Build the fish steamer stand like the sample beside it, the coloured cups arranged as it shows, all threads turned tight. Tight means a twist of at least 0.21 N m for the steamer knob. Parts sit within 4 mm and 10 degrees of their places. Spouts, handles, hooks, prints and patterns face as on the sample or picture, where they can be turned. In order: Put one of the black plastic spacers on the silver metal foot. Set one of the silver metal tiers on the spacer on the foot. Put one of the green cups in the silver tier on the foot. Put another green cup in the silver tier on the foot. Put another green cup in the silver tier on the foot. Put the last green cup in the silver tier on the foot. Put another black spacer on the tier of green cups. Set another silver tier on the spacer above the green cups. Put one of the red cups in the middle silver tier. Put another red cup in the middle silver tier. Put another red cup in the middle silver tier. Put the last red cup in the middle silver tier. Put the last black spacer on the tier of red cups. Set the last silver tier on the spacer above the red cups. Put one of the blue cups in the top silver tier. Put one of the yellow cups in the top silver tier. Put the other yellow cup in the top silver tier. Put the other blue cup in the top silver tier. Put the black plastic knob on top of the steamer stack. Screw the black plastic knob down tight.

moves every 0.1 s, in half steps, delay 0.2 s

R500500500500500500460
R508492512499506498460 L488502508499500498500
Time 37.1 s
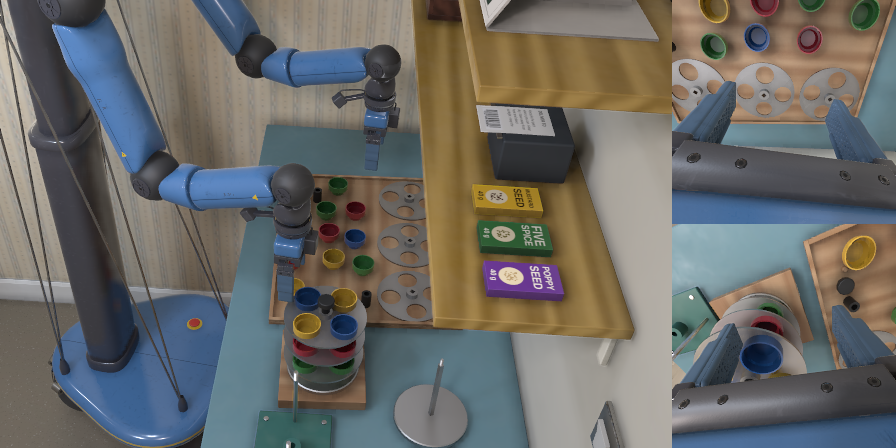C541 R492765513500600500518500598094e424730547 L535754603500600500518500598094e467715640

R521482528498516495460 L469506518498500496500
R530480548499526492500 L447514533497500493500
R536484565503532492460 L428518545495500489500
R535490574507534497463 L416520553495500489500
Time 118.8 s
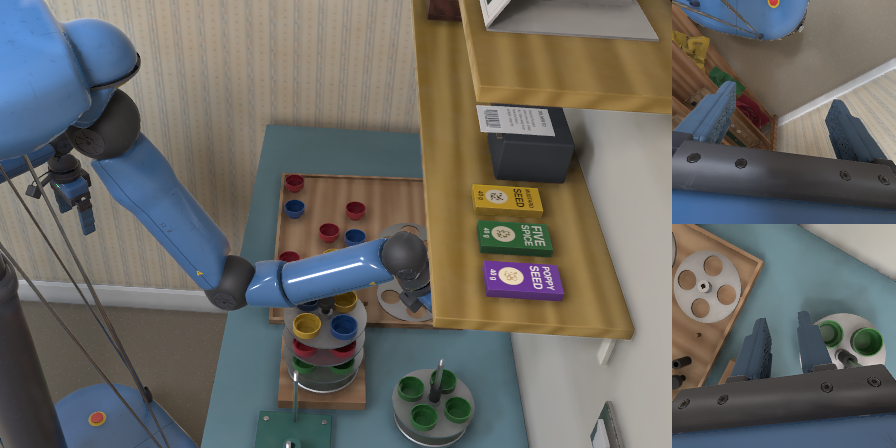C541 R562767501539587530562500421035e465745491 L364799590500600500431500572094e302739539

R498534603500494500500
R498532603
R499532601500496500500
R498532603500494500500
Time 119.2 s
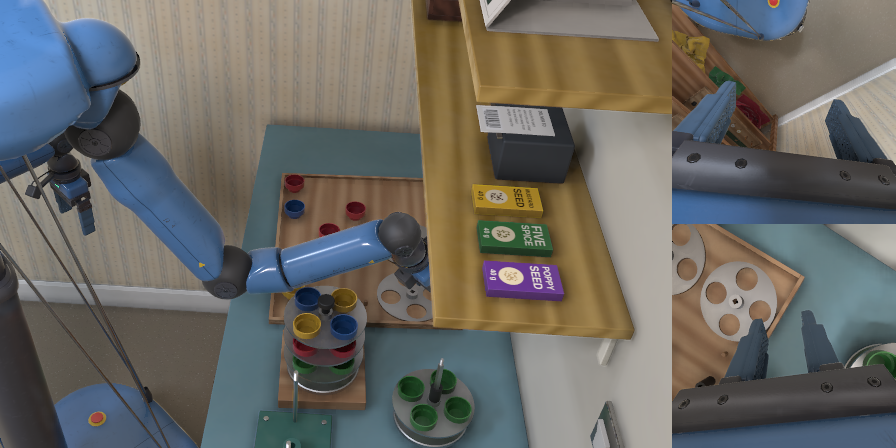C541 R562775523538587532565500424037e463746499 L364799590500600500431500572094e302739539

R499530601501494498500
R499530601503494499500
R501532602500494500500
R500532604500494500500
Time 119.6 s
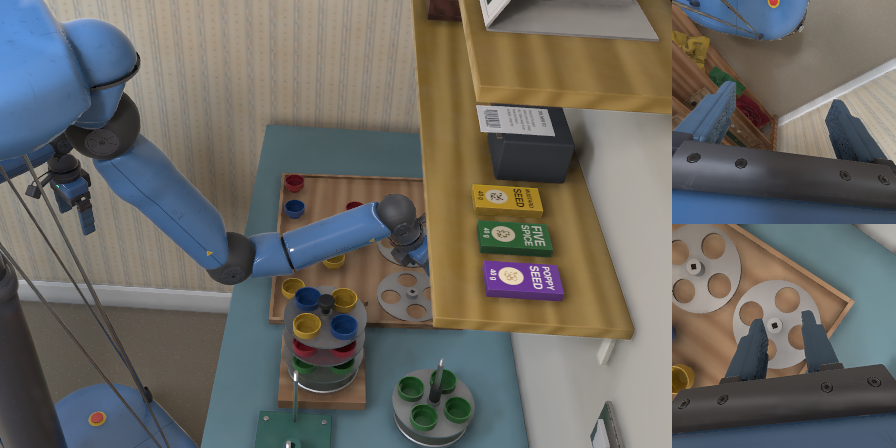C541 R561782546536587533568500426037e464745508 L364799590500600500431500572094e302739539

R498532603
R497532600501496498500
R498530598501494498500
R499526592501494498500
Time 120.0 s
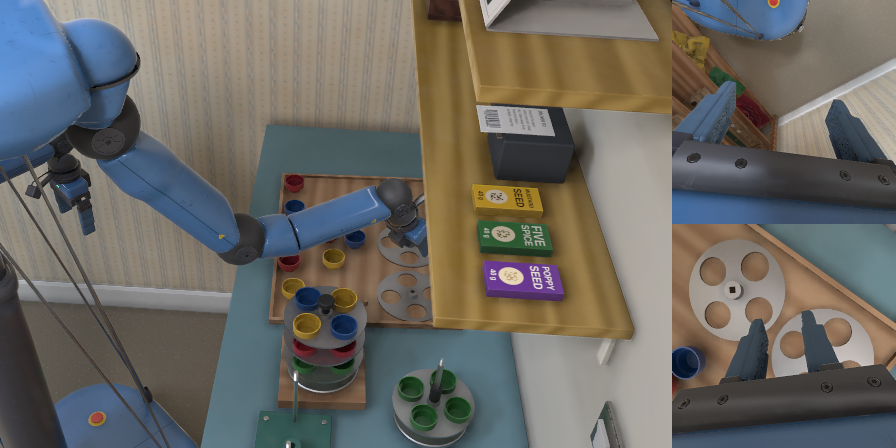C541 R561790569535587535570500429037e468741517 L364799590500600500431500572094e302739539

R499520573500496500500
R499514550
R500506523
R500502504
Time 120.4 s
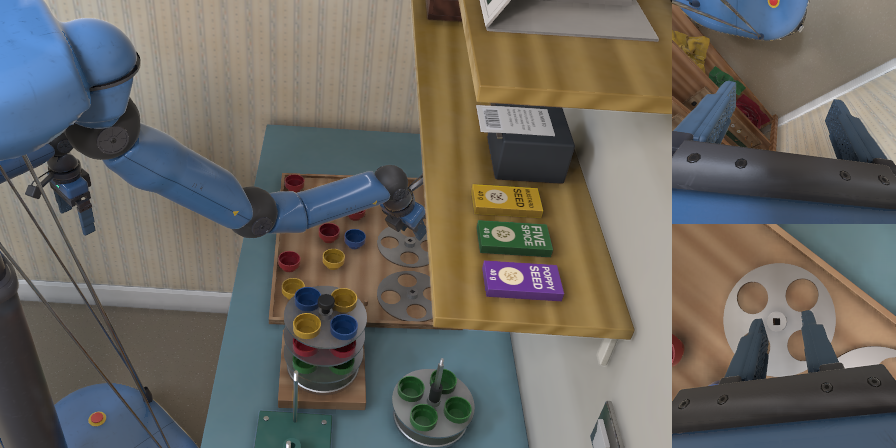C541 R561796588534587536573500432037e473733528 L364799590500600500431500572094e302739539

hold
hold
hold
hold
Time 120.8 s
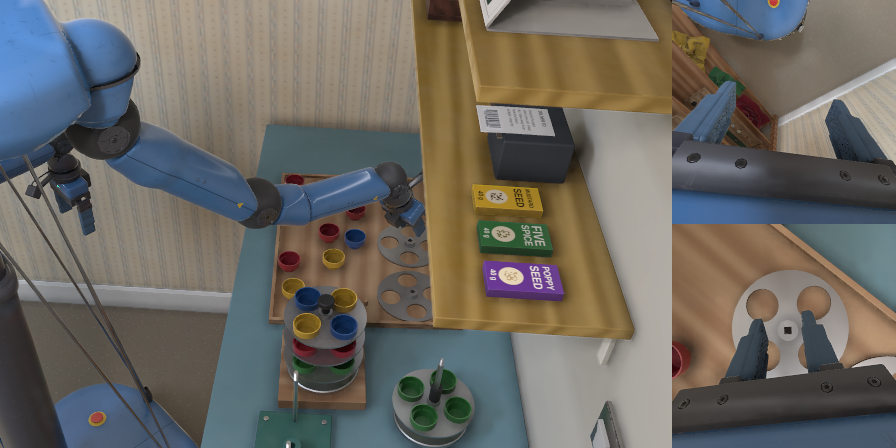C541 R561797592534587536573500432037e474731530 L364799590500600500431500572094e302739539

R502514501
R503528502
R502532501
R499532502
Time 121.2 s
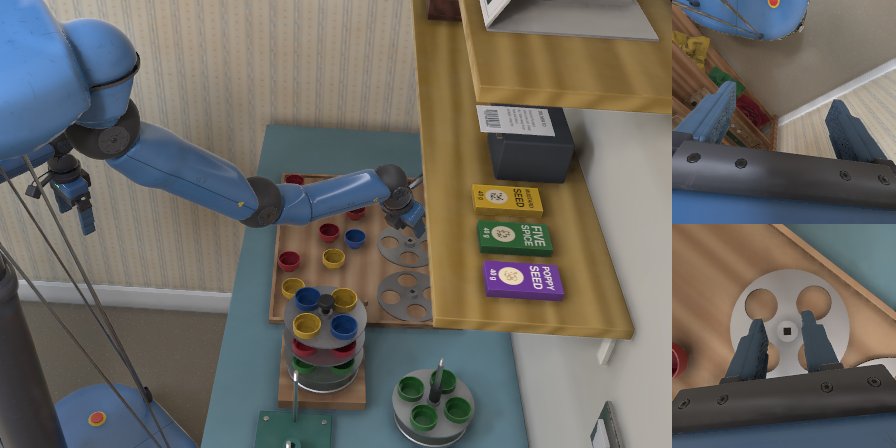C541 R561799592534587536573500432037e475731530 L364799590500600500431500572094e302739539

R501530503
R500524500
R500512500
hold
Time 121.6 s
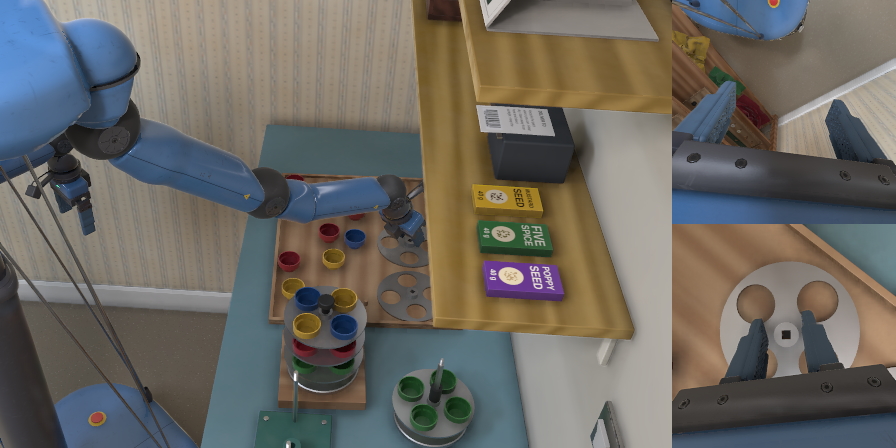C541 R561806593534587536573500432037e478727532 L364799590500600500431500572094e302739539

R500500500
R498500499500498500480
hold
hold
